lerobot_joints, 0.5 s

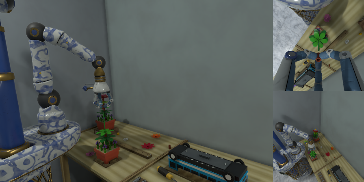R joints 17 -8 -30 134 -5 54 -41, 239 -208 319, -1 0 -100, 100 -5 -1, 8, tips 0 -12 131, 11 5 132, -11 6 131. Torso joints 577. Base. Camera -552 -942 599, 83 53 -18, 53 -85 -6
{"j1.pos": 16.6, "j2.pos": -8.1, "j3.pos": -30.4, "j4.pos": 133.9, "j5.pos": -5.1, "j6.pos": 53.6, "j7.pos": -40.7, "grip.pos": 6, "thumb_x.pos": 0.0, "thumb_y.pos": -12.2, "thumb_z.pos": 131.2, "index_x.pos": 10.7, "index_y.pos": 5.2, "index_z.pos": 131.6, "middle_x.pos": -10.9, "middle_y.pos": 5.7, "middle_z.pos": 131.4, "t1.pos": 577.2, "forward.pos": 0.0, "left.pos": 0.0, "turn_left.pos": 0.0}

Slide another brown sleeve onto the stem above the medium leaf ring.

{"j1.pos": 16.5, "j2.pos": -6.2, "j3.pos": -31.0, "j4.pos": 136.6, "j5.pos": -4.0, "j6.pos": 48.6, "j7.pos": -41.9, "grip.pos": 0, "thumb_x.pos": 0.0, "thumb_y.pos": -6.7, "thumb_z.pos": 128.0, "index_x.pos": 3.0, "index_y.pos": 1.2, "index_z.pos": 126.6, "middle_x.pos": -3.2, "middle_y.pos": 1.8, "middle_z.pos": 125.8, "t1.pos": 577.1, "forward.pos": 0.1, "left.pos": 0.1, "turn_left.pos": 0.0}
